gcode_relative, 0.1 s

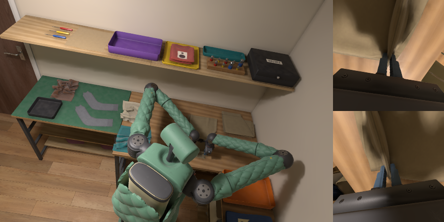R 562 -106 22, 0 0 -100, 87 49 0, 13. L 489 20 22, 1 0 -100, -87 -49 -1, 9. Base. Camera -556 -218 1547, 61 30 -73, 57 -81 15

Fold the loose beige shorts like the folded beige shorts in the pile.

T1 G91 G1 X-0.4 Y-0.4 Z-0.1 A0.0 B0.0 C0.0 S49.7
T2 G91 G1 X0.0 Y0.0 Z0.0 A0.0 B0.0 C0.0 S6.0
